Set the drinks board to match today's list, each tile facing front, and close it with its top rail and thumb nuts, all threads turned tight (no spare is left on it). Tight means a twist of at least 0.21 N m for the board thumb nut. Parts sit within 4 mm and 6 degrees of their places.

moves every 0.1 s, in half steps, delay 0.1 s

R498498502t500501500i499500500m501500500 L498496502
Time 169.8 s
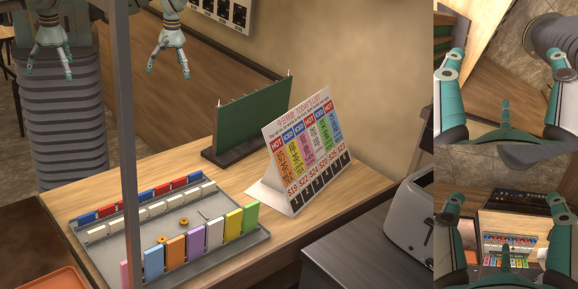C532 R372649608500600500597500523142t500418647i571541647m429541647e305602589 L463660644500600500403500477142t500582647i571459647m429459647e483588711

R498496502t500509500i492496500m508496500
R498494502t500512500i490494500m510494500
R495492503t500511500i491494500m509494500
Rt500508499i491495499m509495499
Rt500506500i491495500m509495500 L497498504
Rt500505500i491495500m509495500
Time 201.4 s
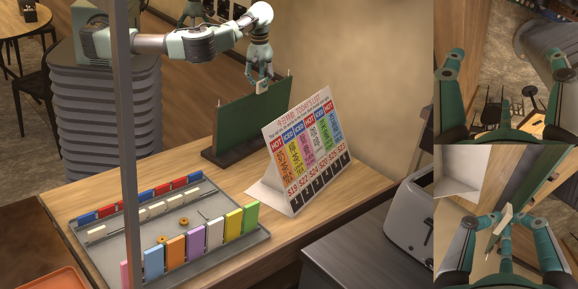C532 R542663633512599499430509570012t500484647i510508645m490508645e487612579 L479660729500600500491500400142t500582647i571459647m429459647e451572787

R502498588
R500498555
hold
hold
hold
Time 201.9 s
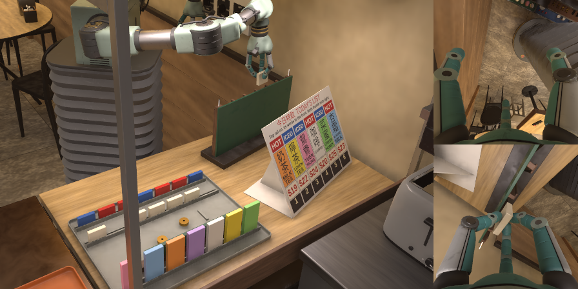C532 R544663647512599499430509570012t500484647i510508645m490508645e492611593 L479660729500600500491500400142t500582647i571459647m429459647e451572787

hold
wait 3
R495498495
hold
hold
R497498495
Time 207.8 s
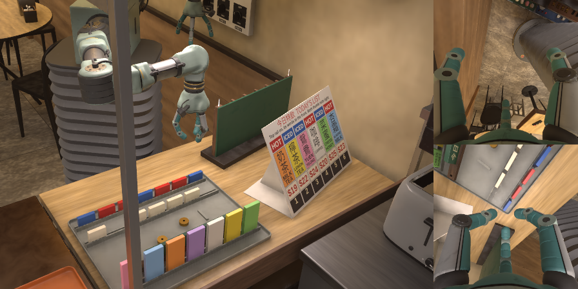C532 R484678557500600495436503577035t500474646i523513647m478513647e423622525 L479659728500600500491500400142t500582647i571459647m429459647e451573787

R394554401499506506500
R394554401499506506500
R394554401
R394554401499504504500e384522511
R394554401499504504500e394520515
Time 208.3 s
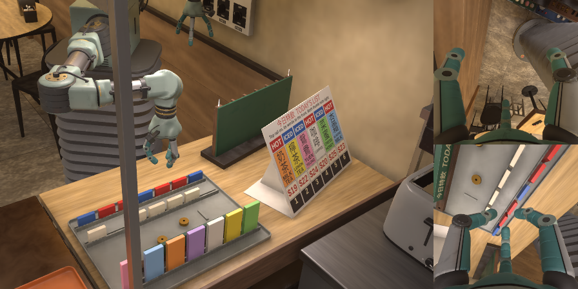C532 R464689538497600495438501579035t500474646i523513647m478513647e397627524 L479659728500600500491500400142t500582647i571459647m429459647e451573787

R394554401499504504500e401518519
R394554401497504504500e407514522
R394554401498504502500e416514523
R394554401498504502500e422512525
R396552402e435510523
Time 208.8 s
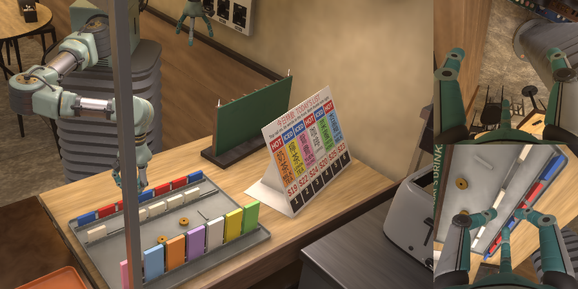C532 R444700519494600495440500580035t500474646i523513647m478513647e378631528 L479659728500600500491500400142t500582647i571459647m429459647e451573787

R397550406e443510522
R404546413e456512518
R419540428
R439532444
R461518467
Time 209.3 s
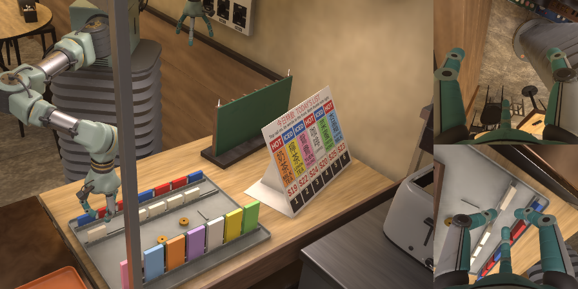C532 R425710502494600496441500581035t500474646i523513647m478513647e366633532 L479659728500600500491500400142t500582647i571459647m429459647e451572787

R479508484
hold
hold
hold
hold
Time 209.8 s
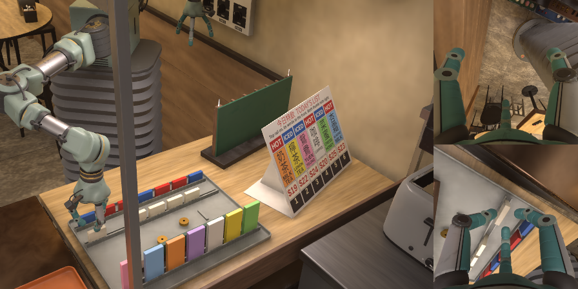C532 R420712497494600495441500581035t500474646i523513647m478513647e365633533 L479659728500600500491500400142t500582647i571459647m429459647e451573787

hold
R499496504
hold
hold
R499496504
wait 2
R500510502
R500522502
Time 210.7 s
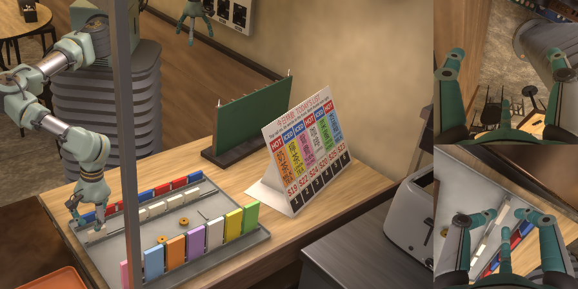C532 R420712498494600495441500581035t500474646i523513647m478513647e365633533 L479659728500600500491500400142t500582647i571459647m429459647e451573787

R499532504
R499536504
R499534504502498500500
R500532502
R498522502
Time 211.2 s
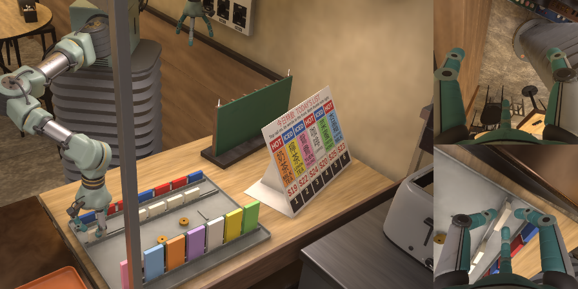C532 R421719498493600496441500581035t500474646i523513647m478513647e366635532 L479659728500600500491500400142t500582647i571459647m429459647e451573787

hold
hold
Rt500504500i496498500m504498500
Rt500512500i490494500m511494500
Ri490494500
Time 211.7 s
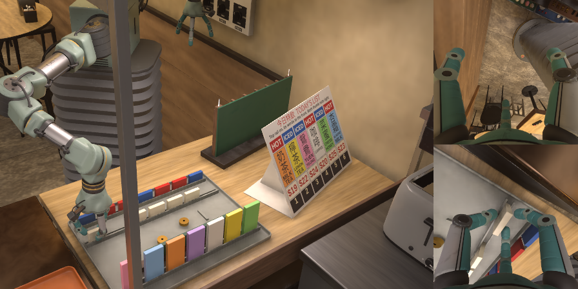C532 R421721498493600496441499580032t500476646i521512647m479512647e367636532 L479659728500600500491500400142t500582647i571459647m429459647e451573787

Rt500502500i497498499m504498499
Rt500504498i493496497m507496496
Rt500505497
Rm506496497
Rm503497499
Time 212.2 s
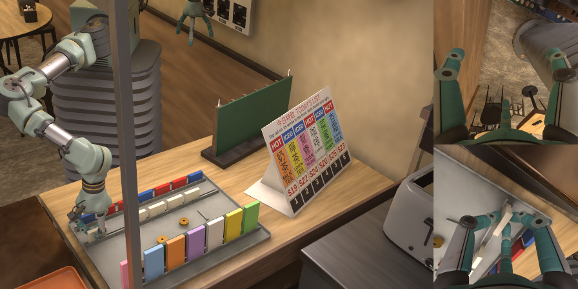C532 R421721498493600496441499580013t500483646i511508645m489508645e367636532 L479659728500600500491500400142t500582647i571459647m429459647e451573787

Rt500505498i499497499
Rm501497499
Rm501496499
hold
hold
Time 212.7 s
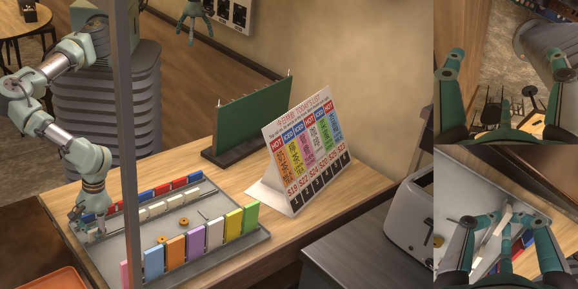C532 R421721498493600496441499580012t500483646i511507645m490507645e367636532 L479659728500600500491500400142t500582647i571459647m429459647e451573787

R500472502e493498503
R503444507e489492504
R514418523 Le504506503
R529406542i500496499m501496499
R550408570
